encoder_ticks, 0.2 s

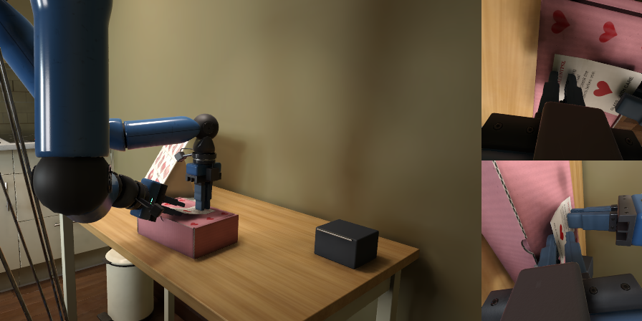R joints -54 -18 99 -67 -55 -7, 419 -31 103, 91 -2 -41, 41 0 91, 14. L joints -30 24 72 0 -97 -61, 511 -33 93, -2 0 -100, -100 1 2, 12. Torso joints 770. Base. Camera -188 -764 390, 75 64 -16, 65 -76 3
1433,1844,3179,1291,1425,1970,14,1709,2326,2864,2053,941,1356,12,770,0,0,2048

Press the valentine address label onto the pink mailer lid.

1444,1829,3193,1297,1456,1967,17,1704,2312,2876,2042,964,1359,13,769,0,0,2048
